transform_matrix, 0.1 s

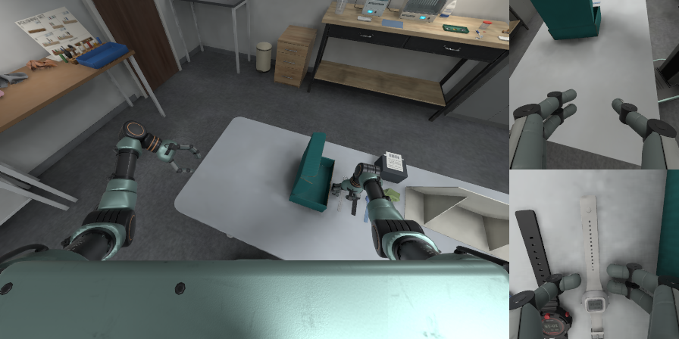R 484 -455 -1, 0 0 -100, 43 90 0, 31, tips 0 -25 129, 12 23 130, -12 23 130. L 538 259 223, -1 -69 -73, -94 26 -23, 49, tips 0 34 146, 12 -33 147, -12 -32 147. Base. Head 0 57. Camera 123 0 820, 54 0 -84, 0 -100 0
right matrix: -0.904 0.428 0.001 0.484 0.428 0.904 0.003 -0.455 0.001 0.003 -1.000 -0.001; gripper: 0.031; thumb: 0.000 -0.025 0.129; index: 0.012 0.023 0.130; middle: -0.012 0.023 0.130
left matrix: -0.353 -0.936 -0.012 0.538 -0.679 0.265 -0.685 0.259 0.644 -0.234 -0.728 0.223; gripper: 0.049; thumb: 0.000 0.034 0.146; index: 0.012 -0.033 0.147; middle: -0.012 -0.032 0.147
base: 0.000 0.000 0.000
head: -0.001 1.001

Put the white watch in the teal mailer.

right matrix: -0.904 0.428 -0.001 0.483 0.428 0.904 0.004 -0.455 0.002 0.003 -1.000 -0.002; gripper: 0.023; thumb: 0.000 -0.021 0.129; index: 0.012 0.019 0.130; middle: -0.012 0.019 0.130
left matrix: -0.353 -0.936 -0.012 0.538 -0.679 0.265 -0.685 0.259 0.644 -0.233 -0.729 0.223; gripper: 0.050; middle: -0.012 -0.033 0.147
base: 0.000 0.000 0.001
